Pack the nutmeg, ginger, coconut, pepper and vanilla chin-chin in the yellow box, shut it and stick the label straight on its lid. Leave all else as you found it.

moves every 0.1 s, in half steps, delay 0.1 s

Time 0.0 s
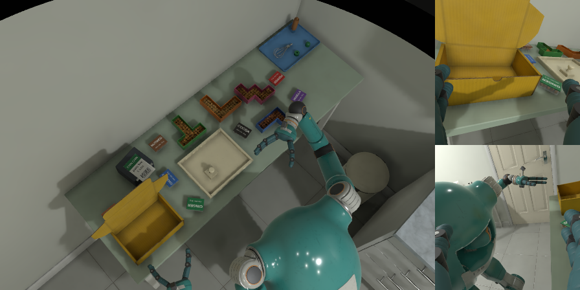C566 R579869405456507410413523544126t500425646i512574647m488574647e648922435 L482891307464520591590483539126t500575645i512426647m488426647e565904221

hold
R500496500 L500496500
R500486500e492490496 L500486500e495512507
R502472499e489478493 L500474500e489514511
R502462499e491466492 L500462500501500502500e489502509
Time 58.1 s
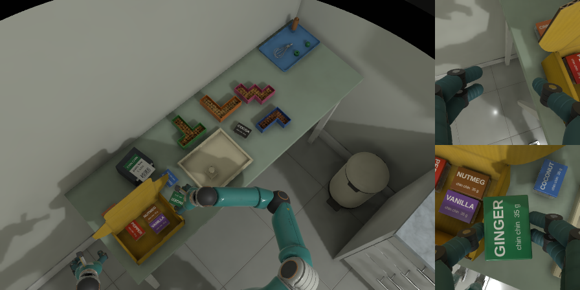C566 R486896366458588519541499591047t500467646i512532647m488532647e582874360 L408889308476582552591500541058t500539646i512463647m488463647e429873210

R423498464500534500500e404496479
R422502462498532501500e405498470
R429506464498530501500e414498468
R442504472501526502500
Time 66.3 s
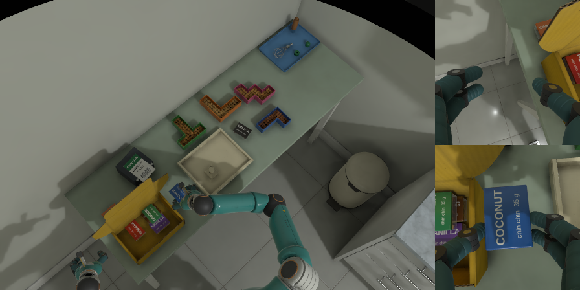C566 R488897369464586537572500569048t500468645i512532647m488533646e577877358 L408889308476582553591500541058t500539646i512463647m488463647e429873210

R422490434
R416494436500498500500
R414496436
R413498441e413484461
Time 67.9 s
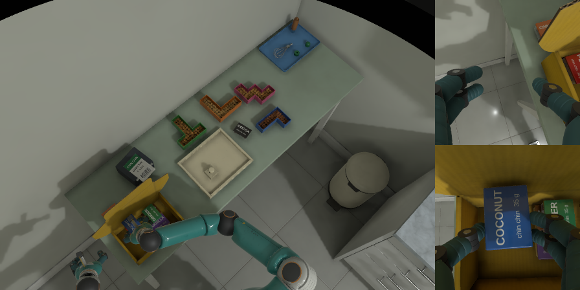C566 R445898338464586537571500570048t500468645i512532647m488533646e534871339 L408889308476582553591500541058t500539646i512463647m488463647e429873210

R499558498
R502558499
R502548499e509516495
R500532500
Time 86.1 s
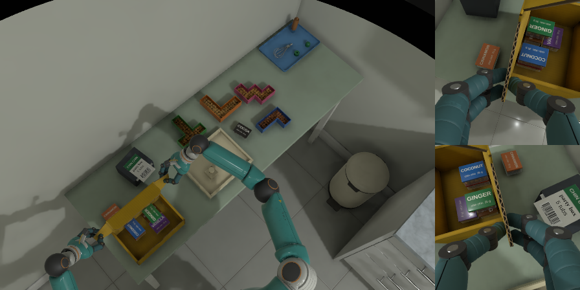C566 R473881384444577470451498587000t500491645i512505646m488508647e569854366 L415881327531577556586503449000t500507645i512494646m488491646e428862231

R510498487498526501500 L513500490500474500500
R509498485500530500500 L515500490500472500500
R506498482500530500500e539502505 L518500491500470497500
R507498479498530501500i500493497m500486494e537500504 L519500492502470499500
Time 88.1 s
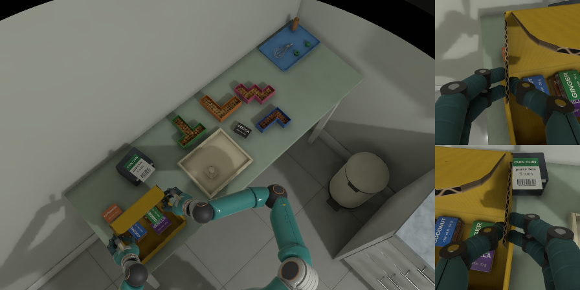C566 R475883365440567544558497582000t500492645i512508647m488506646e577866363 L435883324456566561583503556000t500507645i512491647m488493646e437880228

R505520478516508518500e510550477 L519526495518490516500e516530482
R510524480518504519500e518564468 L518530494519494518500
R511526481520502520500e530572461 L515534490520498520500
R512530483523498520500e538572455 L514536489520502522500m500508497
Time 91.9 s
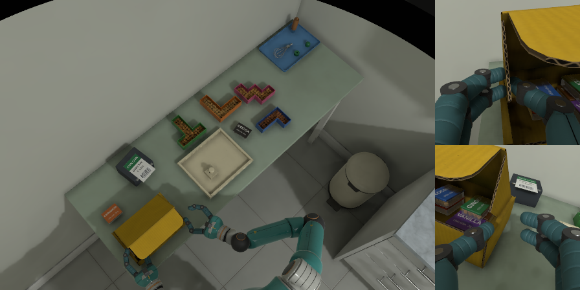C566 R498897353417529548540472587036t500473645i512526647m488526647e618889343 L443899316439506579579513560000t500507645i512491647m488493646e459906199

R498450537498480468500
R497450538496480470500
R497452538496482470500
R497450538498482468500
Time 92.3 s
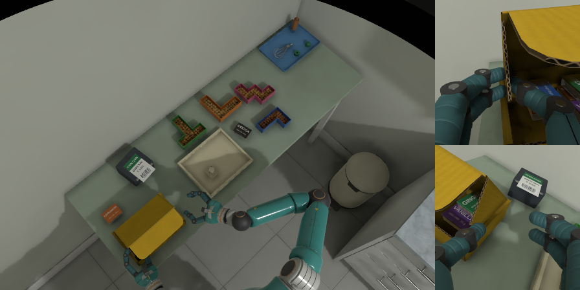C566 R498886361420548535520466592050t500466645i512533647m488533647e617863359 L443899316439506579579513560000t500507645i512491647m488493646e459906199

R497450538498480468500
R497450538496480470500
R496452537498482471500
R493458526499482470500
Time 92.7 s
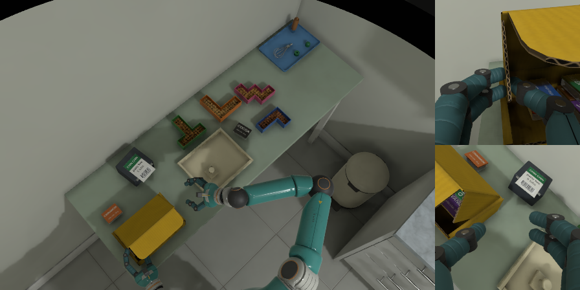C566 R497875370429566524499464593051t500466645i512533647m488534647e614840365 L443899316439506579579513560000t500507645i512491647m488493646e459906199

R487468513498480468500
R477482490496480470500
R469496471496480470500
R464506457499480470500
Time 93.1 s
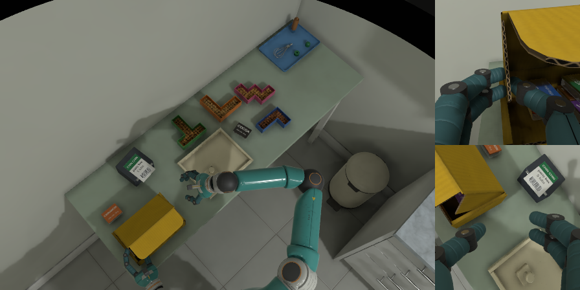C566 R494870370443581513477469592051t500466645i512533647m488534647e603834368 L443899316439506579579513560000t500507645i512491647m488493646e459906199

R462510451499482470500
R460512450499482470500e406490503
R460510450499482470500
R460510450499482470500 Lt500486492i500516493m500505498
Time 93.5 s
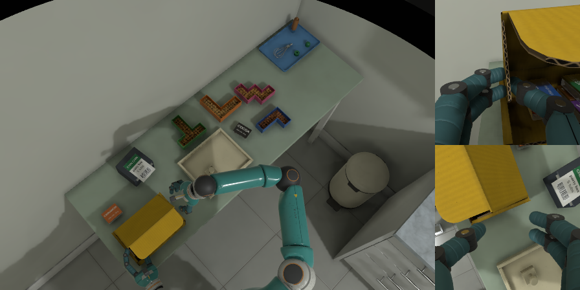C566 R486872359462592506457477587051t500466645i512533647m488534647e583833370 L443899316439506579579513560000t500507645i512491647m488493646e459906199

R460512450499480470500
R460514450499480470500
R460512450498482471500
R462510451499482473500
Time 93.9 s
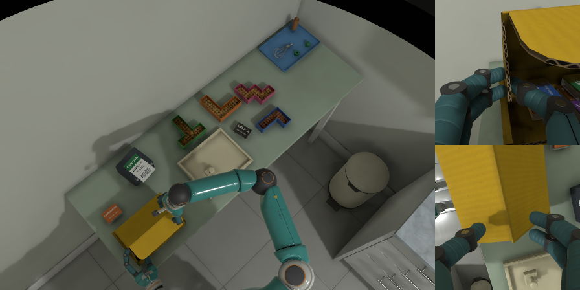C566 R478874348483599501441489580051t500466645i512533647m488534647e562831366 L443899316439506579579513560000t500508645i512491647m488493646e459906199

R464510454500484474500
R474508467500488480500
R483506478499492488500
R493504491501496494500
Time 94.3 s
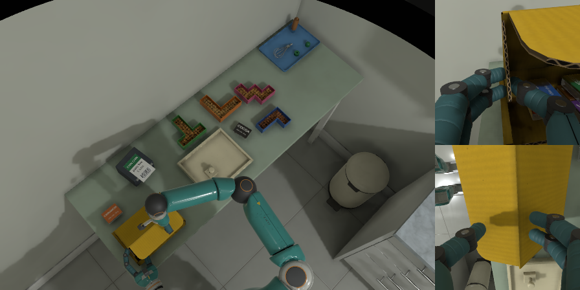C566 R472876339501600499431501573051t500466645i512533647m488534647e544830358 L443899316439506579579513560000t500508645i512492646m488493646e459906199

hold
hold
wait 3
R498500501
hold
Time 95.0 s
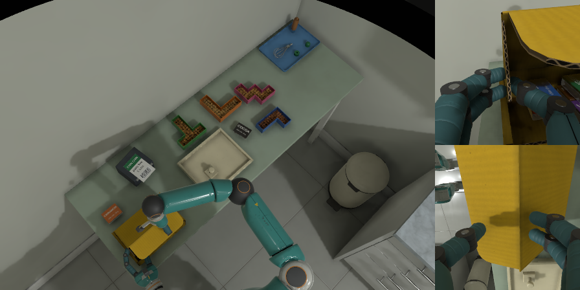C566 R471876338502600500431502572051t500466645i512533647m488534647e541830357 L443899316439506579579513560000t500508645i512492647m488493646e459906199

hold
hold
R501506502500500503500
R501512502501500504500 Lt500489495i500512495m500503499
R504516502504500505500 Lt500496499i500504499m500501500
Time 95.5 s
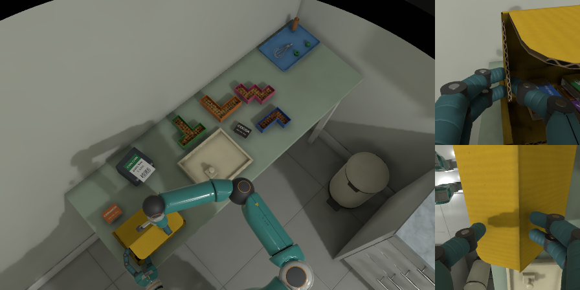C566 R471877339501600500431501572051t500466645i512533647m488534647e542830357 L443899316439506579579513560000t500508645i512492647m488493646e459906199

R503520500504498505500 Lt500501500i500499500m500499500
R503518500504500505500 L500506500t500502500i500498500m500498500
R501512502502500503500 L502506496t500503500i500497500m500497500e515508493
R501508502 L509504483497500500500t500504500i500496500m500496500e531514481
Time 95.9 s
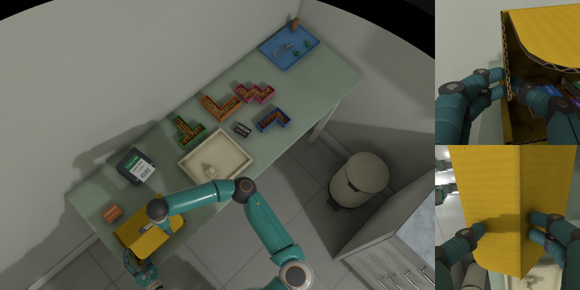C566 R472881339497600503431496572051t500465645i512533647m488534647e544832358 L443899316439506579579514560003t500510646i512489647m488492646e459906199

L518502465495500497500t500510499i500492499m500490500
R501504502500500500500 L524504443491498492500
L523508429484498487500t500503500i500498500m500496500e504494446
L506502437480498480500t500507500i500492500m500491500e483484460
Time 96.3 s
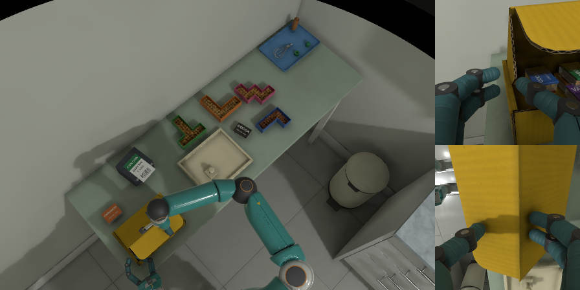C566 R472881339497600503430496572052t500465645i512534647m488534647e545833359 L448900306439513578579513560019t500519645i512483646m488483646e464908192

L482494458477498477500t500515500i500485500m500484500e466476486
Rm500499499 L454480493475498479500t500522500i500478500m500478500e443468525
R500502500 L430470522475498479500e426458555
L419464536477496477500t500509500m500490500e422450569
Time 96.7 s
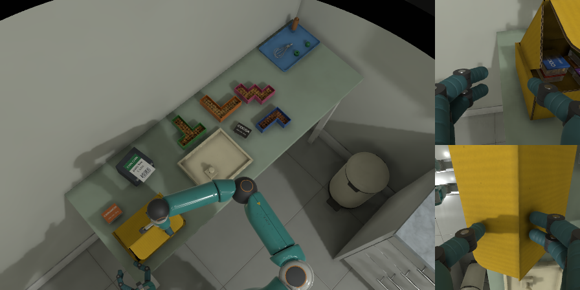C566 R472881339497600503430496572051t500465645i512534647m488534646e545833359 L442898300442536573580511558053t500536645i512466647m488466646e457903188

Rm500499500 L415462541477496477500e427444573
R502504499504500505500 L417462543477498477500e436440574
R505508496510500510500 L425466547478498479500e447442575
R507514492518500516500 L448480556478498479500e464452584
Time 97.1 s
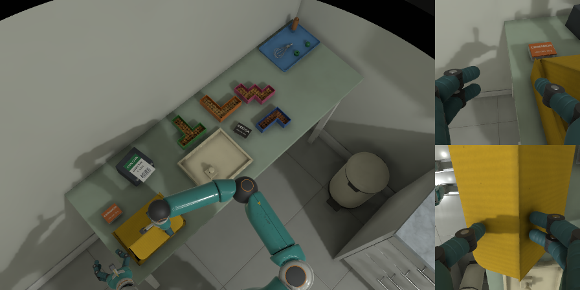C566 R472882339495600505431493572051t500465645i512534647m488534646e545833359 L423890309448557564581508559064t500541645i512460646m488460646e441891204

R508516491522500521500t500500501m500500501 L475496568478498479500e484462596
R509518493524500524500 L505510580480498480500e502470603
R508520491524500524500i500501500 L523522591481498482500e516474607
R505518493518500519500t500499500 L530530593482498484500e526474607
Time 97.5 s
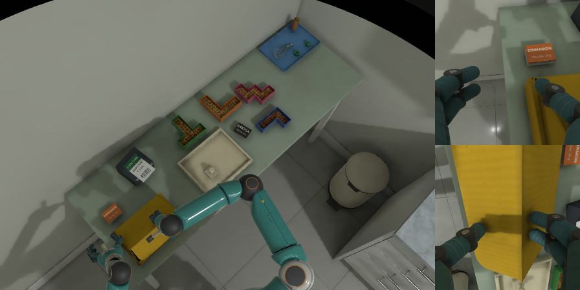C566 R473885337479595522434469568051t500466646i512534647m488534647e550834362 L420891324457574552581505559064t500541645i512460646m488460646e437882225

R502512496511500511500 L531530595482498484500e533468606
R502506499507500505500m500500499 L531530595481498482500e540460606
L531532590481498482500e545454602
Rt500499500e501494502 L528536577485500484500e546456584
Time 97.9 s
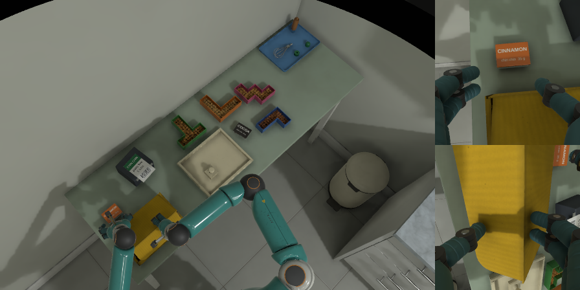C566 R474887337471591529436459565052t500465646i512534647m488534647e552835362 L427898345467586540580503559064t500541645i512460646m488460646e444874249

Rm500499500 L524538560489500489500
Ri500499500 L519540528492498493500
L518540501
L519528485
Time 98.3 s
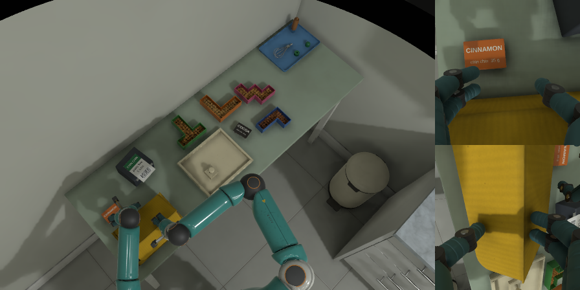C566 R474887337471591529436459565052t500465646i512534647m488534646e552835362 L432906355474591532580502560064t500541645i512460646m488460646e453867264

R500502500501500502500t500502500i500497500 L521514481
R498504501505500506500t500506499i500496500m500496500 L515506483
R497506502510500510500t500507499i500496500m500495500 L510504487
R494508505515500516500i500496499
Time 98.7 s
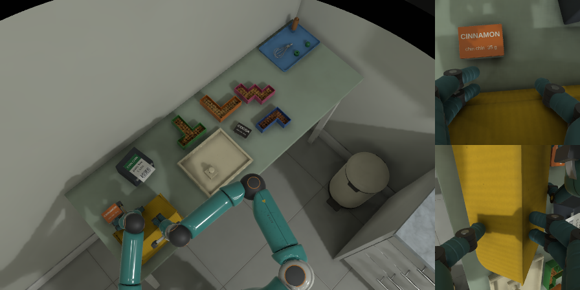C566 R474888337469590532438456564049t500466645i512532647m488533646e552835363 L436909352474591533580501560064t500541645i512460646m488459646e453872260

R492510506518500519500t500506499i500496499m500496499 Lt500501500
R490514510513500513500t500506499m500496499 L503504498
R489518511507500505500i500497500
R492520509m500497500
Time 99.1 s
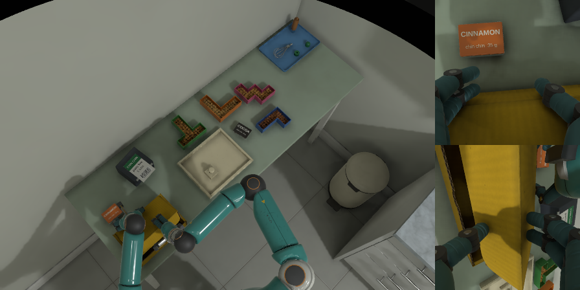C566 R472890339460582540443443559042t500470645i512529646m488529646e553837363 L436909351474591533580501560064t500541645i512460646m488459646e453873260

R497518505i500497500m500497500
R498512501
R498508501 Lt500502500
hold
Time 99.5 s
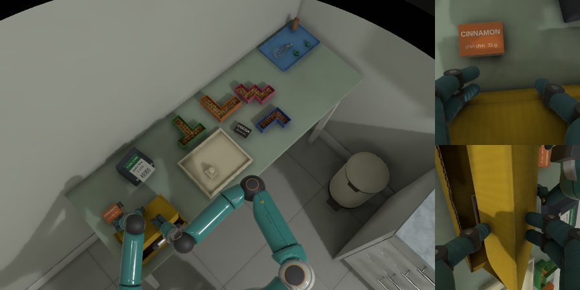C566 R471892339460582541443443559040t500471644i512528646m488528646e553839363 L436909351474591533580501560064t500541645i512460646m488459646e453873260

hold
R501506502499500498500
R504512499495500497500
R506518498490500490500t500504500i500497500m500497500
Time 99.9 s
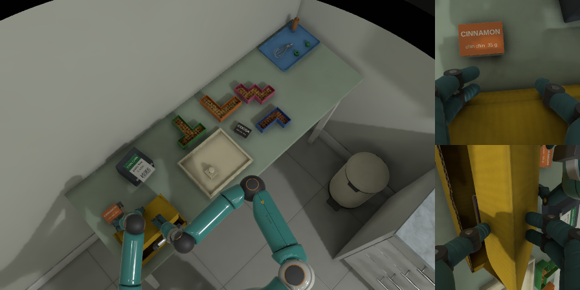C566 R472893339460582540442443559040t500471644i512528646m488528646e553840363 L436909351474591533580501560065t500541645i512460646m488459646e453873260

R507520499485500484500
R506518498482500481500 Lt500502501m500500501
R506516498478500479500t500504499i500498500m500498500e496494498
R508512497480500480500t500501500i500499500m500499500
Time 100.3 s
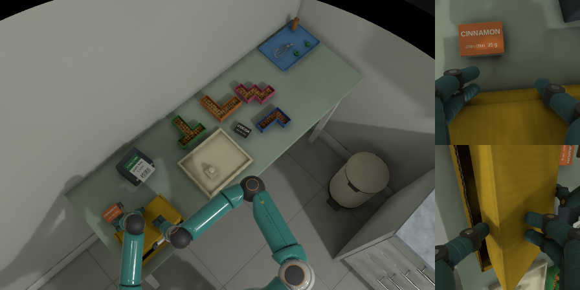C566 R473896338470590531437457564040t500470645i512528646m488528646e553840363 L436909351474591533580501560065t500542646i512460646m488459647e453873260

R509512493485500484500t500499500i500501500m500501500 L502504499m500501500
R511518491t500499500i500501500m500501500 L500496500t500501500
R510520490499500498500 L497486502500502500500
R511524489504500505500t500498500i500501500m500501500 L492470506t500500499
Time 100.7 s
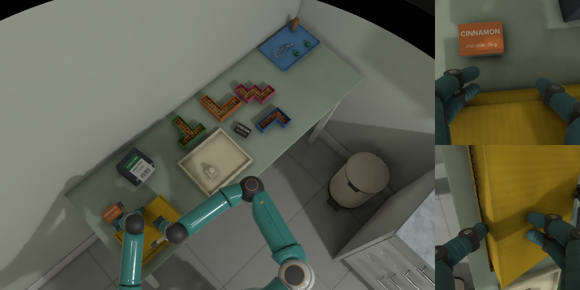C566 R475899336477595523434468567045t500469645i512531646m488531646e552840362 L436908351474591533580501560066t500543646i512460646m488460647e453873260

R511530489507500509500t500496500i500502500m500502500 L488454504502500499500t500497499i500504500m500504499
R510536490511500511500 L485442494t500489499i500512500m500512499
R510538490513500513500i500501499m500501499 L485436481502502499500t500488500i500512500m500512500
R508532491510502510500m500499499 L486438470502506499500t500488500i500511500m500511500
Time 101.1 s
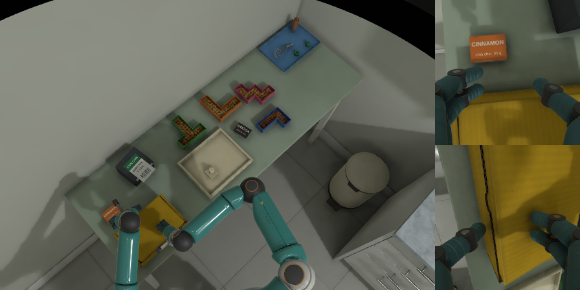C566 R477905335470590530437457564053t500465645i512535646m488535646e553844362 L433897351475591534580500560053t500536645i512466646m488466646e451869261

R505524493508500507500i500498499 L487446461502510499500t500497500i500502500m500502500e465492472
R502516496 L490462462504518499500t500493499i500506499m500506499e466500463
Ri500497500m500496500 L494478469506522498500t500494500i500507500m500507500e473508463
Ri500496500 L496488482504514499500t500489500i500511500m500512500
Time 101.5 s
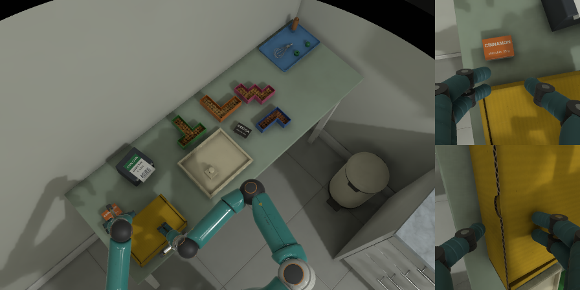C566 R478909334465587535439451562054t500465645i512536646m488536646e554848362 L431886343479590539586498551036t500527645i512474646m488474646e444867255

Rm500496500 Lt500489500i500511500m500511500
Ri500496500m500495500 Lt500489500i500511500m500511500
Ri500495500 Lt500496499i500504499m500504499
R502506499m500495500 Lt500498500i500502500m500502500
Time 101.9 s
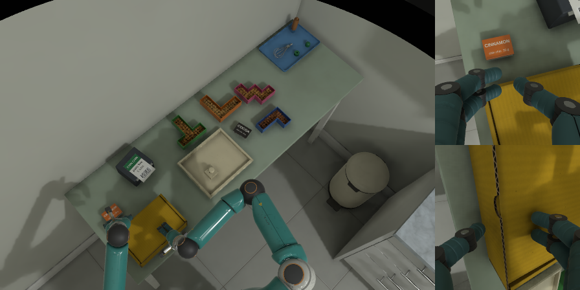C566 R477909334465587535439450562054t500465645i512535646m488536646e554848362 L431886342481589541588497547011t500515645i512487646m488487647e442868252

Ri500495500m500494500 Lt500498499i500502499m500502499
Lt500492497i500506498m500506498
Ri500494500 Lt500498501i500502501m500502501
Lt500498500i500501500m500502500
Rm500493500 Lt500504502i500498501m500498501
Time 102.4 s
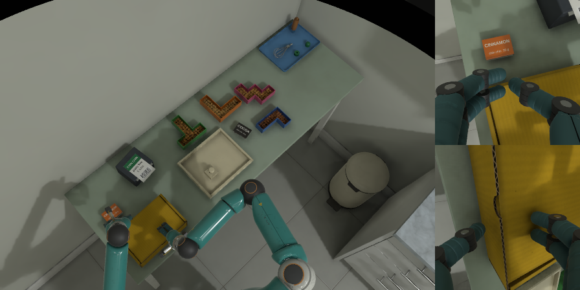C566 R477909334465587535439450562053t500465645i512535646m488535646e554848362 L431886342481589541588497547003t500510644i512490646m488491646e442868252

R502500499i500494499m500493499 L499500498500504500500t500501501i500500501
R504492499 L498500497502508499500m500499501
R505474503499500498500i500494499 L498500494504512499500
R506456511501500502500t500501500i500498500m500496500e510468510 L499500488506518501500
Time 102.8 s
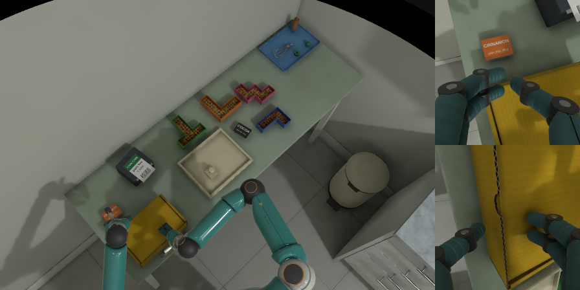C566 R478907334466587535439451562048t500465645i512530645m488530646e554847362 L431886341483589542590496544005t500512645i512490647m488489647e442868251

R506452521504500505500t500509500i500493501m500493501e517464512 L498500484507526499500
R502454534507498509500t500512500i500497501m500497501 L496500482509532498500
R495464552512496516500t500511500i500497501m500496501 L496500482509534498500
R489476570518494519500t500505500i500496500m500496500 L496502482509534498500
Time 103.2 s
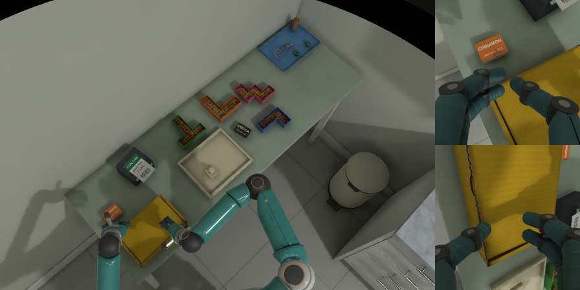C566 R478897340460583538441445559034t500474645i512525646m488525646e558841365 L431885338493586550597494524005t500511645i512490647m488489647e439871245

R485488581520494522500i500498500m500498500 L496502482510534497500
R481496586521494524500t500507498i500493499m500494499 L496500482510534497500
R480500587523492525500t500503500i500498500m500498500e547510508 L495500484509534498500
R480504587523492525500t500508498i500494499m500494499e543514507 L495502484509534498500
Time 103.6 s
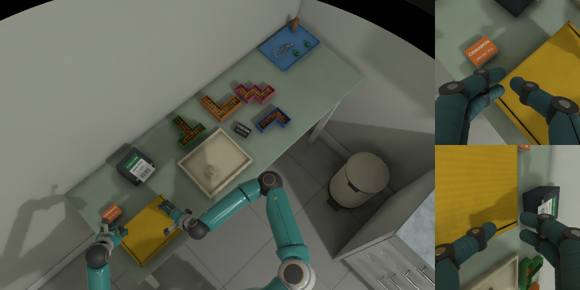C566 R474894358445569548450427547024t500480645i512521646m488521646e569841368 L430885334508582556600492497005t500511645i512490647m488489647e437873238

R478510586523494525500t500497501i500501501m500501501e538526503 L496502482509534498500
R478516586523494525500e531536501 L496502482509534498500
R478516579521494524500e524536499 L498498484509534498500
R480518569519494521500i500501500m500501500e516538495 L496502482509534498500
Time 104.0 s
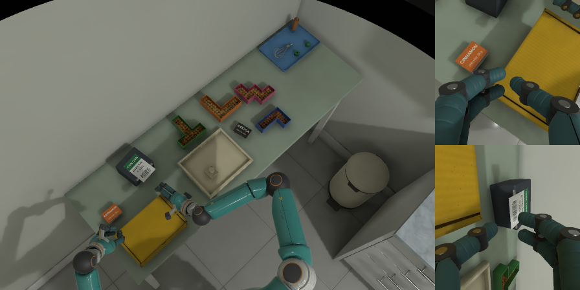C566 R469896378431548554463412531024t500479645i512521647m488520647e577846369 L430885331524578557595492471005t500511645i512490647m488489647e435874234

R484510554514494517500 L495500484510534497500
R492508535509496511500 L496502482509534498500
R495508517505500506500 L498502484509534498500
R498502507502500503500 L498498484509534498500
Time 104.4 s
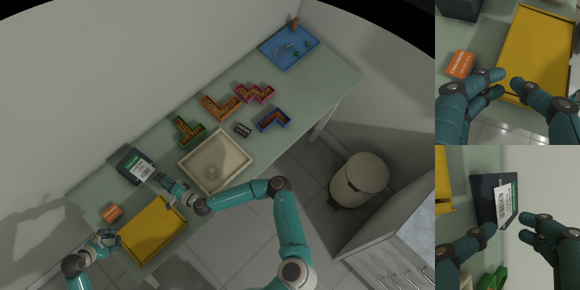C566 R466898388425535556472406521026t500478646i512521647m488521647e580853368 L429885327540574555584493447005t500511645i512490647m488489647e434873233

L498500484509534498500
R500500500 L498500484510534500500
L499502486509532498500
L499500488506528498500
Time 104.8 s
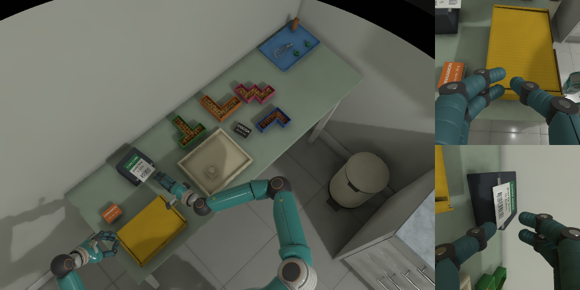C566 R466898388424534556473406521026t500478646i512521647m488521647e580854367 L429885323554569548568497427005t500511645i512490647m488489647e433870235

L498500491504522499500
L498502494504514499500
L499500496503508500500
hold
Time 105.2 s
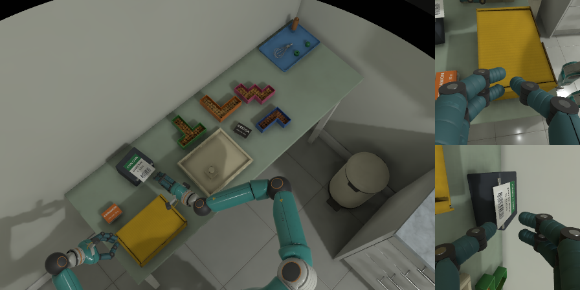C566 R466898388424534556473406521026t500478646i512521647m488521647e580854367 L429885321562567542556500417005t500511645i512490647m488489647e433867237

hold
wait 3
R502500499
hold
hold
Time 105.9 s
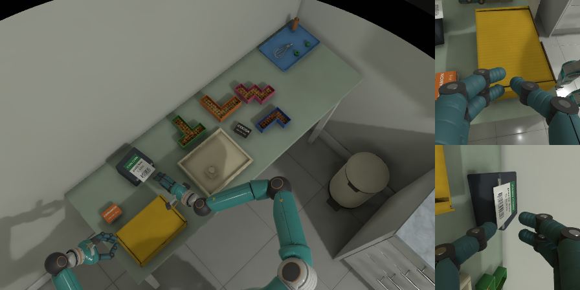C566 R466898388424534556473406521026t500478646i512521647m488521647e580854367 L429885321562567541556500417005t500511645i512490647m488489647e433867238

R498500501t500501500i500499500m500499500
R494506505
R488516507
R481528515
R473536521
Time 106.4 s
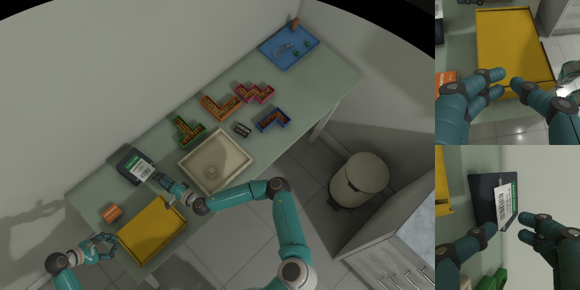C566 R464899389424534556473406521024t500479645i512520647m488520647e578855367 L429885321562567541556500417005t500511645i512490647m488489647e433867238

R470534524t500504499i500497499m500497499
R469524522t500502500i500498500m500498500e465510492
R470514521t500503499i500498499m500498499
R475506520t500499500i500501500m500501500
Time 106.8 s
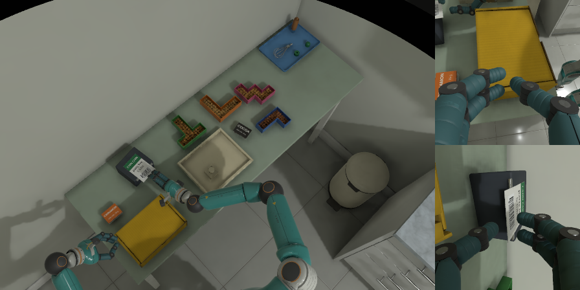C566 R458906394424534556473406521020t500481645i512519646m488518646e572859365 L429885321562567541556500417005t500511645i512490647m488489647e433867238

R483502514t500499500i500500501m500500501
R488500507i500500501m500500501
R494502505
hold
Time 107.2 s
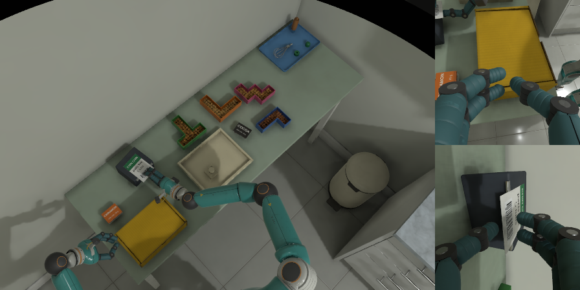C566 R454907397424534556473406520021t500481645i512519647m488518647e568860364 L429885321562567541556500417005t500511645i512490647m488489647e433867238

hold
Rt500503501i500495500m500495500
Rt500504501i500494500m500494500
Rt500504500i500494499m500494499
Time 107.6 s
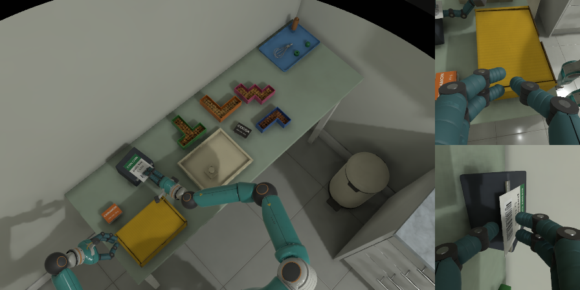C566 R453907397424534556473406521017t500482646i512516647m488516647e567860364 L429885321562567541556500417005t500511645i512490647m488489647e433867238

Rt500506500i500494500m500494500
Rt500506500i500494500m500494500
Rt500505500i500495500m500495500
Rt500506500i500494500m500494500
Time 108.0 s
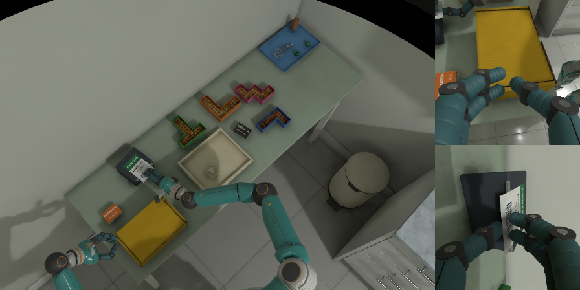C566 R453907397424534556473406521003t500489646i512509647m488509647e567860364 L429885321562567541556500417005t500511645i512490647m488489647e433867238

Rt500505500
Rt500503499i500498499m500498499
Rt500505496i500496497m500496497
Rt500508495i500494496m500493496
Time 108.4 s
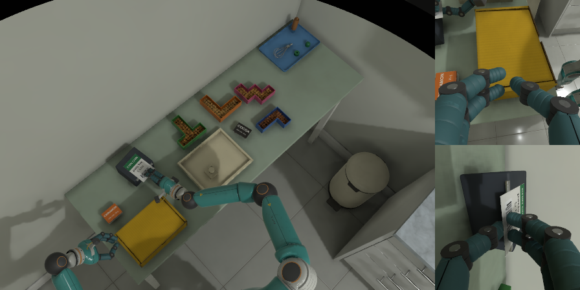C566 R454907397424534556473406520000t500491646i512507647m488507647e567860364 L429885321562567541556500417005t500511645i512490647m488489647e433867238

hold
R502500499t500508497
Ri500494498
hold
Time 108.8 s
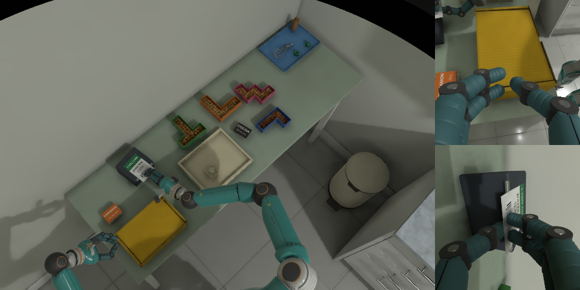C566 R453907397424534556473406520000t500492645i512506646m488506646e567860364 L429885321562567541556500417005t500511645i512490647m488489647e433867238

Rm500493497
R502498499
R503494498
R509484493 L500500500
R514474486
